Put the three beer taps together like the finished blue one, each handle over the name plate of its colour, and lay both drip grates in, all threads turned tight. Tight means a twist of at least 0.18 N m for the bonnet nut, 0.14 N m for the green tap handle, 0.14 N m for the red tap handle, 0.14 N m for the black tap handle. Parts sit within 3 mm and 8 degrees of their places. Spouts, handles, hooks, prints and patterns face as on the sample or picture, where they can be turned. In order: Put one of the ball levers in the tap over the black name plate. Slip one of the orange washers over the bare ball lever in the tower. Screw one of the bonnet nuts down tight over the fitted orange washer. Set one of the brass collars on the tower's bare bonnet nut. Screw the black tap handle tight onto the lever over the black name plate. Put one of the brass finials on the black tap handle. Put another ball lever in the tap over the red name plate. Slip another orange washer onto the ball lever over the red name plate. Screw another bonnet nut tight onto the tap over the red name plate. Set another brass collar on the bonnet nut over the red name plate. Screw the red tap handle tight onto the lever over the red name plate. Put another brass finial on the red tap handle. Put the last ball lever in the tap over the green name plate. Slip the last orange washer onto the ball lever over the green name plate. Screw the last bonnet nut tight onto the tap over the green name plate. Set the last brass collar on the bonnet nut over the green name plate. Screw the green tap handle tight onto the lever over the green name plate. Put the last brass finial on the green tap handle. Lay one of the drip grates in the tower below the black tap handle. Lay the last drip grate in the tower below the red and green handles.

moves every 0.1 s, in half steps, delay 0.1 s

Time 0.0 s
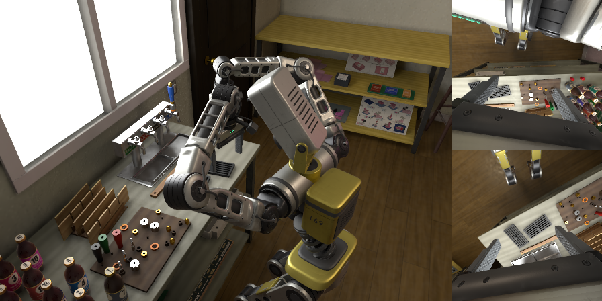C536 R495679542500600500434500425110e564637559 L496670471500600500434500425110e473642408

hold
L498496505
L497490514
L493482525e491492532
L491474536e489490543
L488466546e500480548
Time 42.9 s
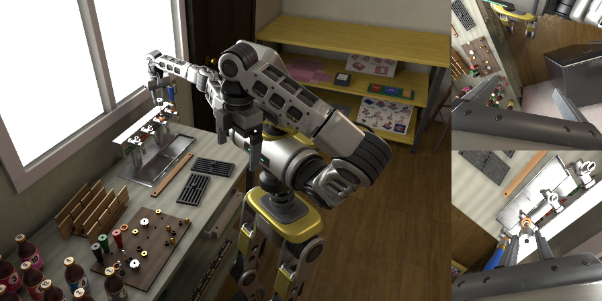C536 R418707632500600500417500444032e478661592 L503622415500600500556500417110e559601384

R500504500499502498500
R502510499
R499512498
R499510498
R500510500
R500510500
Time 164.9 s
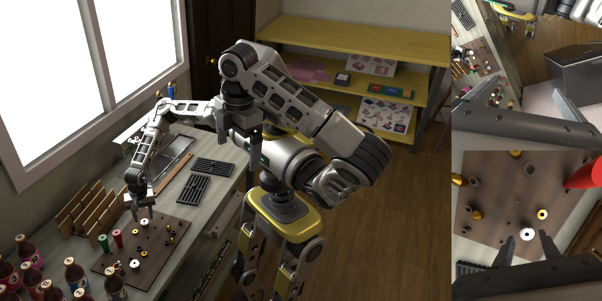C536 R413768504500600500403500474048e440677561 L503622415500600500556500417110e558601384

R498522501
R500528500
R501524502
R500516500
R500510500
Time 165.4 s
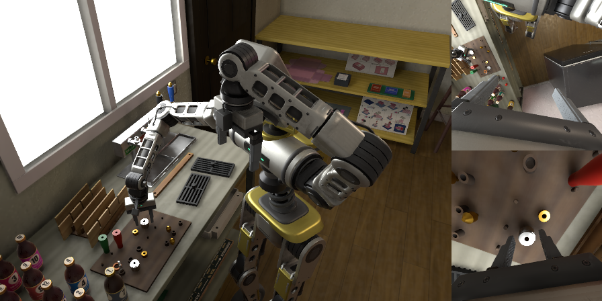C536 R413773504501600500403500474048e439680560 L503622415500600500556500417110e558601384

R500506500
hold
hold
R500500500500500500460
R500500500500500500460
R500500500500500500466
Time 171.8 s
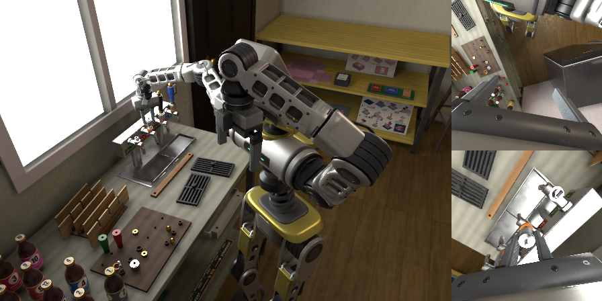C536 R407721610500600500410500457030e476652591 L503622415500600500556500417110e559601384

R499502498500482500500
R501500497500470500500
R504500498500464500500
R503500501500462500500
R501500502500462500500
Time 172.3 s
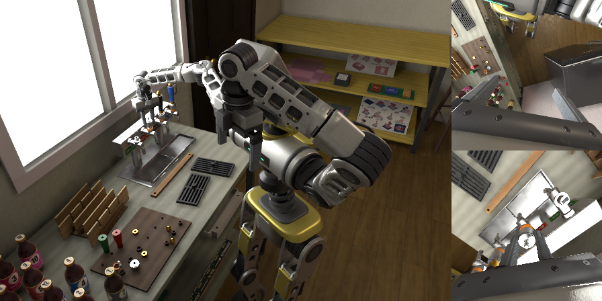C536 R407721610500600500422500438030e476652591 L503622415500600500556500417110e559601384

R499500503500462500500
R498500501500462500500
R498500496500462500500e498506501
R499502498500464500500
R503502501500468500500
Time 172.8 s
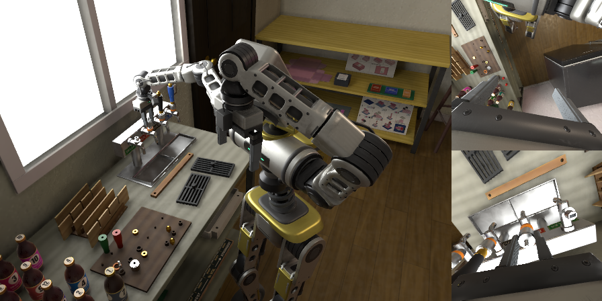C536 R407722610500600500449500414030e476653591 L503622415500600500556500417110e558601384

R501504502500480500500
R500506500
R499508498
R499510498
R500508500
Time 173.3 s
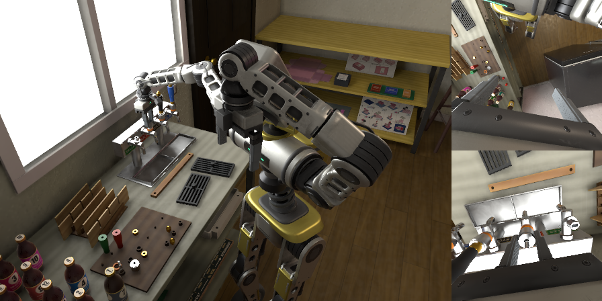C536 R407723610500600500460500408030e475653591 L503622415500600500556500417110e558601384

R500506500
hold
hold
hold
R500506500500546500500
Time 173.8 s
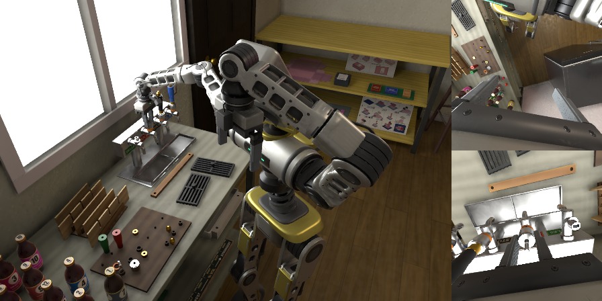C536 R407724610500600500460500408030e475653591 L503622415500600500556500417110e558601384

R500506500500592500500e498502501
R500506500500610500500
R500506500500612500500
R500506500498612501500
R499506498498612501500
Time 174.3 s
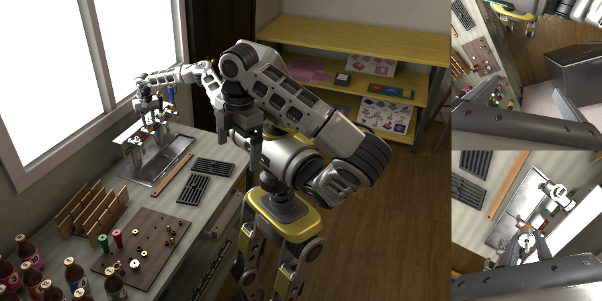C536 R407724610500600500402500480030e475652591 L503622414500600500556500417110e558601384

R499506498500612500500e500500500
R499506498498612501500
R499506498498612501500
R499506498500612500500
R499506498498610501500e498500501
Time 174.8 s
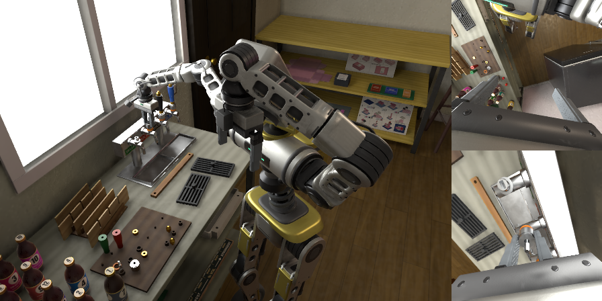C536 R407724610500600500426500567030e474651591 L503622415500600500556500417110e559601384

R499506498498610501500
R499506498498612501500
R499506498497612499500
R499506498497612499500
R499506498498612501500e496498500
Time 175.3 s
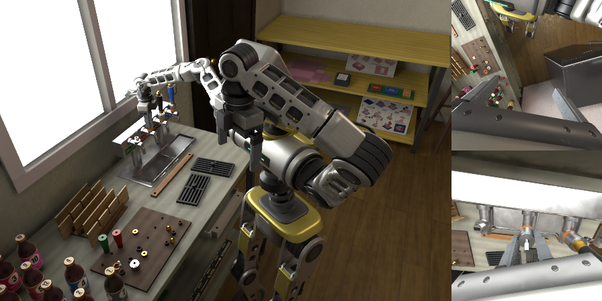C536 R407724610500600500519500598030e474649590 L503622414500600500556500417110e559601384

R499506498498612501500
R499506498498612501500
R500506500498612501500e496498500
R500506500498612501500
R500506500498612501500
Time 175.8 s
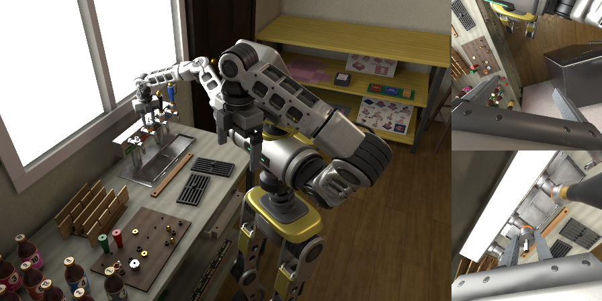C536 R407724610500600500594500533030e473648590 L503622414500600500556500417110e558601384

R500506500498612501500
R500506500498612501500e502498499
R500506500498612501500
R500506500498612501500
R500506500500610500500
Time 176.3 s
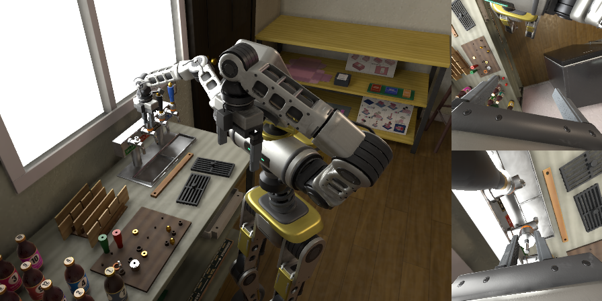C536 R407724610500600500576500435030e473647589 L503622415500600500556500417110e558601384

R500506500500610500500
R500506500498606501500e499496498
R500506500498574501500
R500508500500538500512
R500508500500516500500
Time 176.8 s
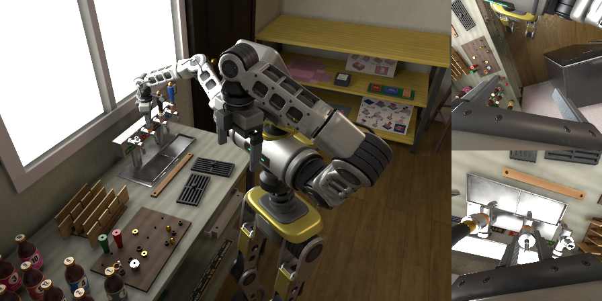C536 R407724610500600500503500400032e472645588 L503622414500600500556500417110e558601384

hold
hold
hold
hold
hold
R500498500500454500500
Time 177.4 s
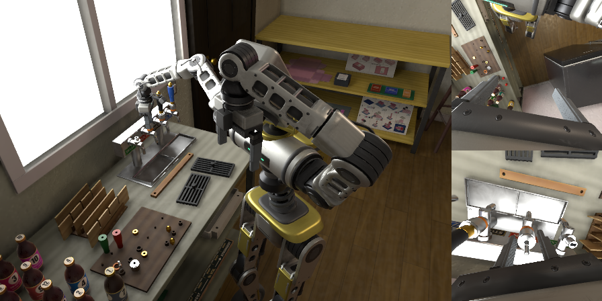C536 R407725610500600500499500400042e471645588 L503622415500600500556500417110e558601384

R500498500500408500500
R500500500500392500500
R500500500500390500500e504512505
R500500500500388500500
R500500500500388500500
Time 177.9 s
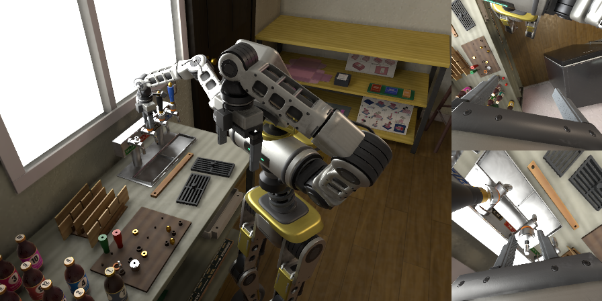C536 R407725610500600500567500426042e472646589 L503622415500600500556500417110e558601384

R500500500502390499500
R499500498503390501500
R501500497501388502500e507510506
R503500501500388500500
R500500500500390500500
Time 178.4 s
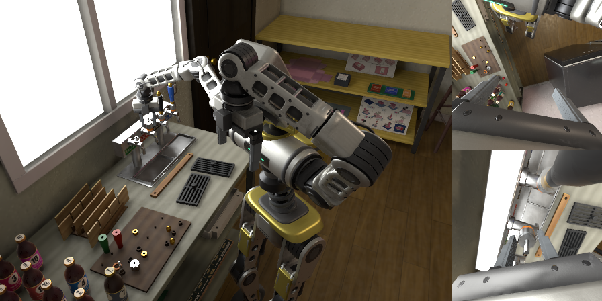C536 R407725610499600500598501521042e473648590 L503622415500600500556500417110e558601384

R500500500500390500500
R500500500500388500500
R500500500502388499500e505510502
R500500500503390501500
R498500501500390500500
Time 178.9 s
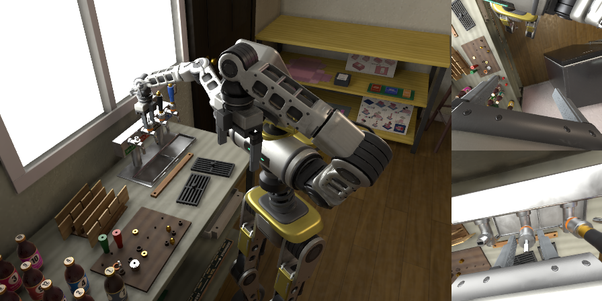C536 R407725610500600500530500595042e474650590 L503622415500600500556500417110e559601384

R501500502500390500500
R499500498500390500500
R500498500500388500500e505510502
R500498500500388500500
R500500500500390500500
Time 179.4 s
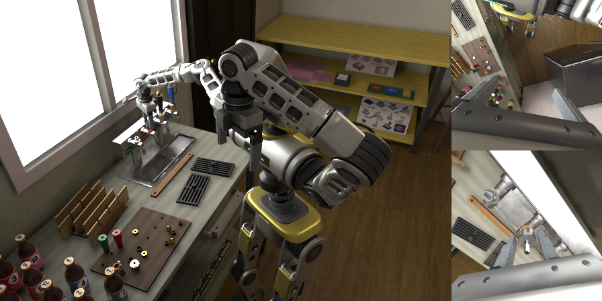C536 R407724610500600500433500574042e474651590 L503622415500600500556500417110e558601384

R500500500500390500500
R500500500500388500500
R500500500500388500500
R500500500500390500500e501508502
R500500500501390502500
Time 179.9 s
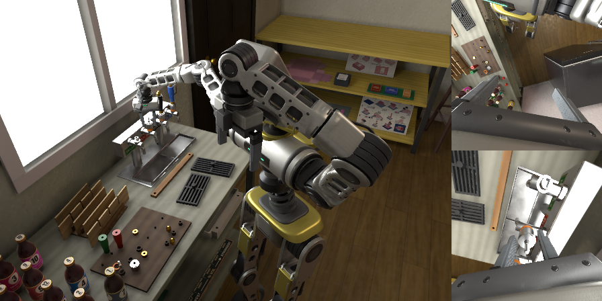C536 R407724610500600500402500479042e474652591 L503622415500600500556500417110e558601384

R500500500501390502500
R500500500502396499500
R500500500502436499500
R500500500500478500500
hold
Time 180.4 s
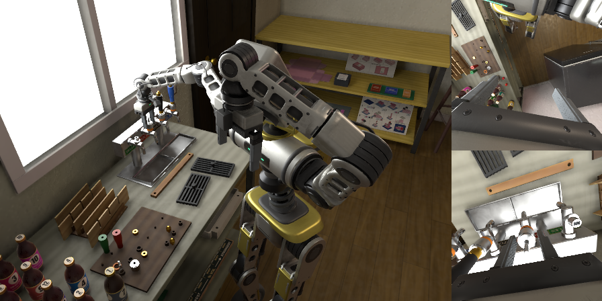C536 R407724610500600500455500411042e475653591 L503622415500600500556500417110e558601384

R500500500500500500460
R500500500500500500460
R500500500500500500490
R500500500500500500490
R500500500500500500490
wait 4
R500500500500546500500e501508502
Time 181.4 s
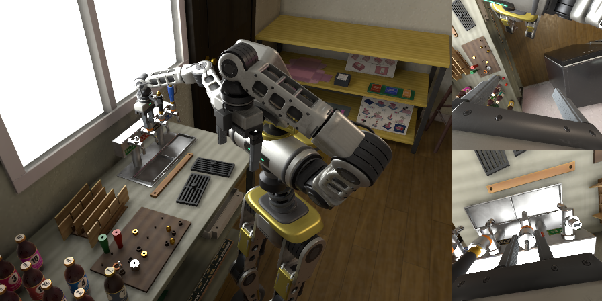C536 R407724610500600500457500410032e475653591 L503622415500600500556500417110e558601384

R500500500500592500500
R500500500500608500500
R500500500498608501500
R500500500498610501500
R500500500498610501500
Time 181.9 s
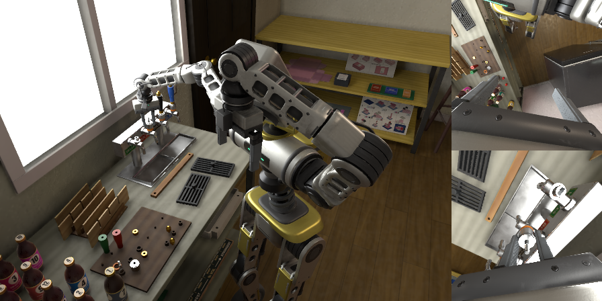C536 R407724610500600500404500473032e475652591 L503622415500600500556500417110e559601384

R500500500498610501500e500500500
R500500500498610501500
R500500500498610501500
R500500500500610500500
R500500500500608500500e500498500
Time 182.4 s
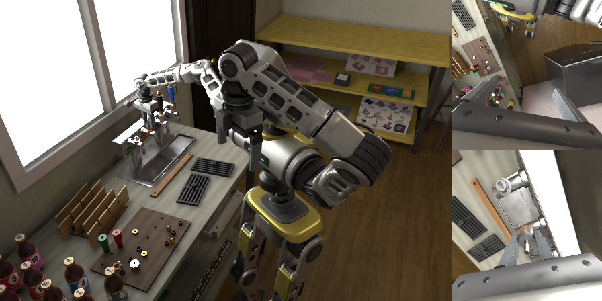C536 R407724610500600500428500569032e474651590 L503622415500600500556500417110e558601384

R500500500500608500500
R500500500500610500500
R500500500498610501500
R500500500498610501500e500498500
R500500500498610501500
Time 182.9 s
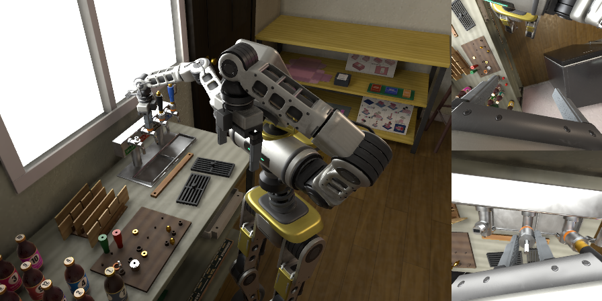C536 R407724610500600500532500595032e474650590 L503622415500600500556500417110e559601384

R499500498498610501500
R499500498498608501500
R499500498498608501500
R499500498498610501500e500500500
R499500498498610501500
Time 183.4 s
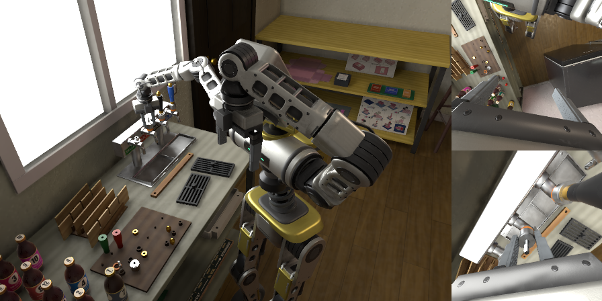C536 R407724610500600501595500532032e473648590 L503622415500600500556500417110e559601384

R499500498498610501500
R499500498498610501500
R499500498498610501500
R499500498499608503500e498496501
R499500498499608503500
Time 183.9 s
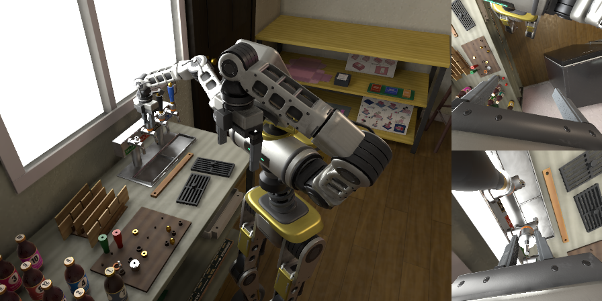C536 R407725610500600500576500435032e472646589 L503622415500600500556500417110e558601384

R499500498498610501500
R499500498500604500500
R499500498500572500500
R500500500500536500510
R500500500500514500500
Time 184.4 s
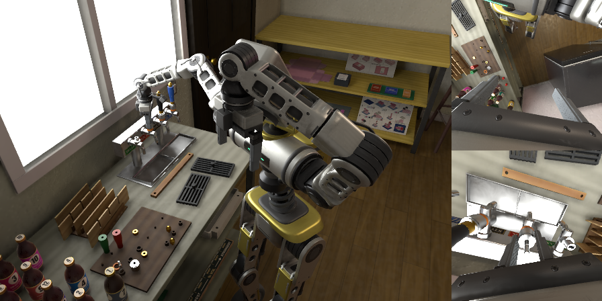C536 R407725610500600500503500400034e471644588 L503622415500600500556500417110e558601384

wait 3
R500500500
hold
hold
R500500500500454500500e506510504
R500500500500408500500
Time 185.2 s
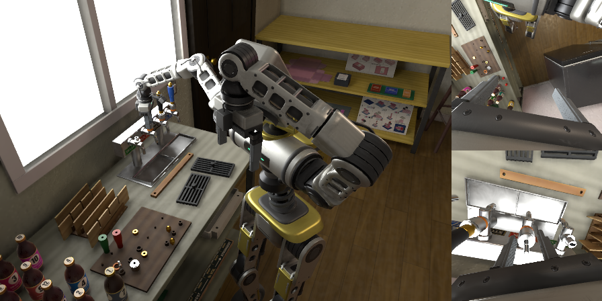C536 R407725610500600500503500400042e472645588 L503622415500600500556500417110e558601384

R500500500500390500500
R500500500500390500500
R500500500500390500500
R500500500501390502500
R500500500501388502500e507512506
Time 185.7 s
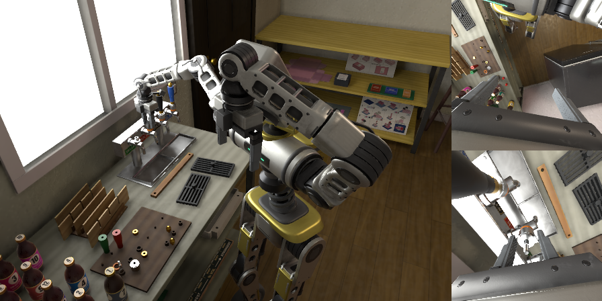C536 R407725610500600500581500442042e472646589 L503622415500600500556500417110e558601384

R500500500502388499500
R500500500502390499500
R500500500500390500500
R500500500500390500500
R500500500501390502500e502508504
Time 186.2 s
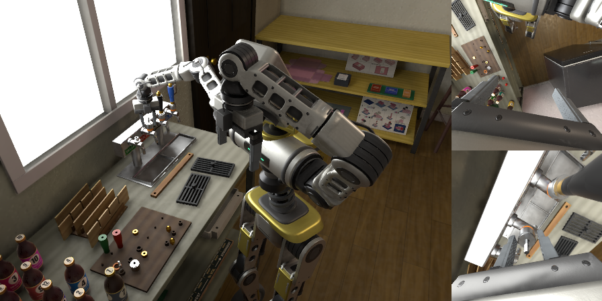C536 R407725610500600500591500541042e473648590 L503622415500600500556500417110e558601384

R500500500501388502500
R500500500500388500500
R500500500502390499500
R500500500502390499500e503510503
R500500500500390500500
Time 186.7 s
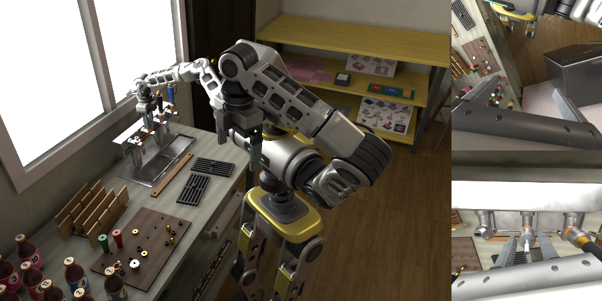C536 R407725610500600500510500599042e474649590 L503622415500600500556500417110e558601384

R500500500500390500500
R500500500500390500500
R500500500500388500500
R500500500500388500500e505512502
R500500500500390500500
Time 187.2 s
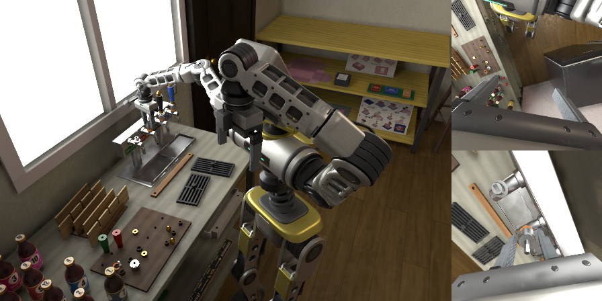C536 R407725610500600500419500559042e474651590 L503622415500600500556500417110e559601384

R500500500500390500500
R501500502500390500500
R500500500500390500500
R500500500500390500500
R500500500500388500500e501508502
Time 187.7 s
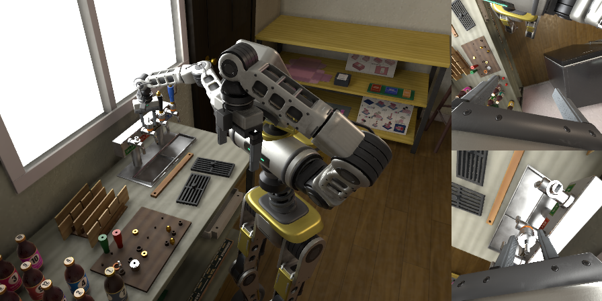C536 R407725610500600500413500451042e475653591 L503622415500600500556500417110e558601384

R500500500501396502500
R499500498501436502500
R500500500502478499500
hold
R500500500500500500460
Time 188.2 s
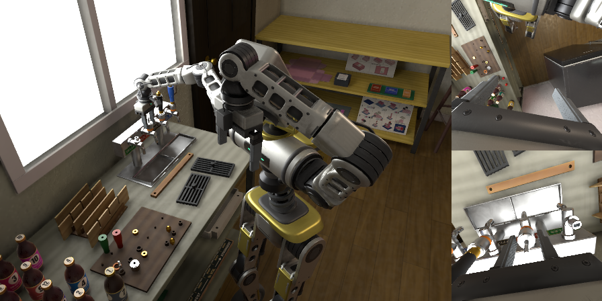C536 R407724610500600500456500410042e475653591 L503622415500600500556500417110e558601384

R501500502500500500460
R501500502500500500463
hold
hold
hold
R500502500500546500500
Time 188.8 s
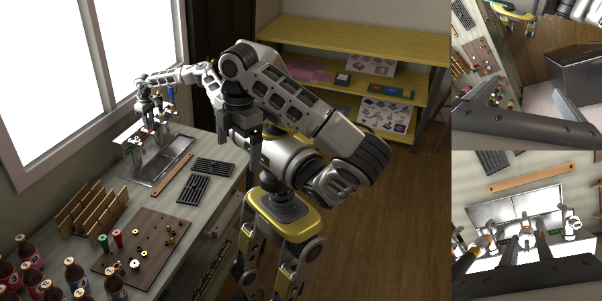C536 R407724610500600500456500410031e475653591 L503622415500600500556500417110e558601384

R500502500498592501500
R500502500498608501500e500500500
R500502500498608501500
R500502500498610501500
R500502500500610500500
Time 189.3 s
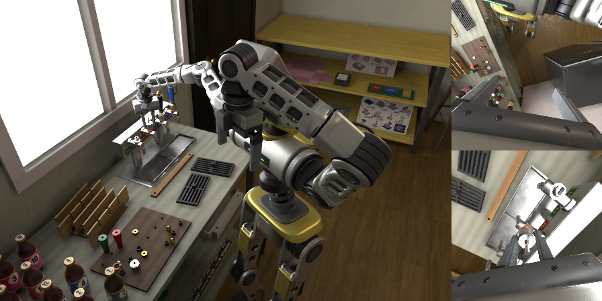C536 R407725610500600500404500473031e475653591 L503622415500600500556500417110e558601384

R500502500500610500500e498502501
R500502500500610500500
R500502500498608501500
R500502500498608501500
R500502500500610500500
